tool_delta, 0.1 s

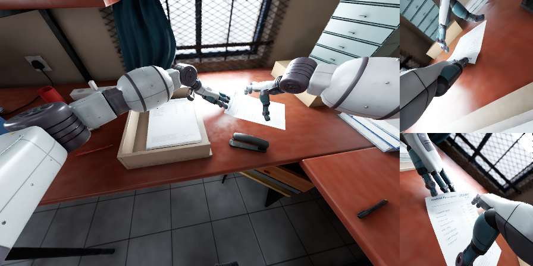R 282 418 541, 8 99 7, -23 -5 97, 119, tips 21 -43 131, 30 158 133, 5 159 133. L 54 476 595, 0 98 18, -97 5 -25, 35, tips 73 -128 92, 37 -177 119, 6 -189 126. Camera 457, 0 75 66, 100 0 0

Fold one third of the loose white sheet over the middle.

R481477504498499482500t500500500i500500500m500501500 L500500500500500500499t500500500i500500500m500500500
